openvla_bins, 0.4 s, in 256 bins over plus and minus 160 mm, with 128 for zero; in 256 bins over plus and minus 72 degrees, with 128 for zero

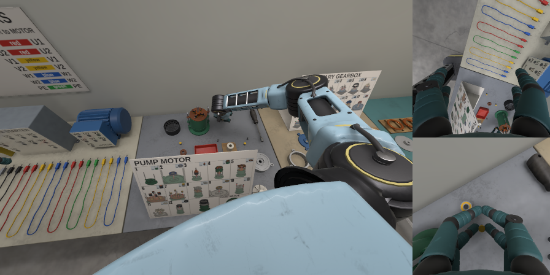R 101 -121 816, 21 8 98, 91 35 -22, 0, tips 18 -5 131, 19 8 131, -19 13 131, -19 -12 131. L -495 115 318, 0 54 84, -44 -76 49, 112, tips 19 66 131, 19 -66 131, -19 -66 131, -19 66 131. Base. Head -26 57. Camera 684, 0 -54 -84

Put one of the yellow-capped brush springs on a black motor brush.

127 96 68 128 128 128 0 128 129 127 128 127 127 128 127 128 128 128 128 128 128 128 128 128 128 255 128 128 128 128 128 128 128 128 128 128 128 128 128 128 128 128 128
